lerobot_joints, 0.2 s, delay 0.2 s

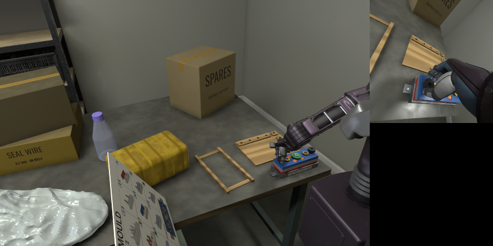R joints 121 28 -123 127 65 -74 118, 458 -71 74, 1 0 -100, 96 -27 1, 19, tips 13 21 104, 21 52 105, 4 53 106, -9 36 47, -18 35 43. Torso joints 480. Base. Camera -256 405 741, 84 -13 -52, -20 -98 -7
{"j1.pos": 121.0, "j2.pos": 27.9, "j3.pos": -123.2, "j4.pos": 127.0, "j5.pos": 65.5, "j6.pos": -74.4, "j7.pos": 118.1, "grip.pos": 23, "thumb_x.pos": 12.6, "thumb_y.pos": 21.3, "thumb_z.pos": 104.2, "index_x.pos": 21.3, "index_y.pos": 52.1, "index_z.pos": 105.2, "middle_x.pos": 3.7, "middle_y.pos": 52.9, "middle_z.pos": 105.7, "ring_x.pos": -8.6, "ring_y.pos": 35.7, "ring_z.pos": 47.2, "little_x.pos": -18.1, "little_y.pos": 34.9, "little_z.pos": 43.0, "t1.pos": 479.6, "forward.pos": 0.0, "left.pos": 0.0, "turn_left.pos": 0.0}

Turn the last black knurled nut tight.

{"j1.pos": 120.9, "j2.pos": 27.7, "j3.pos": -123.2, "j4.pos": 126.8, "j5.pos": 65.5, "j6.pos": -74.2, "j7.pos": 118.2, "grip.pos": 46, "thumb_x.pos": 12.0, "thumb_y.pos": 12.5, "thumb_z.pos": 104.3, "index_x.pos": 20.7, "index_y.pos": 63.6, "index_z.pos": 105.3, "middle_x.pos": 1.9, "middle_y.pos": 63.8, "middle_z.pos": 105.0, "ring_x.pos": -8.6, "ring_y.pos": 34.2, "ring_z.pos": 49.2, "little_x.pos": -18.1, "little_y.pos": 34.4, "little_z.pos": 45.0, "t1.pos": 479.5, "forward.pos": 0.2, "left.pos": 0.2, "turn_left.pos": 0.0}
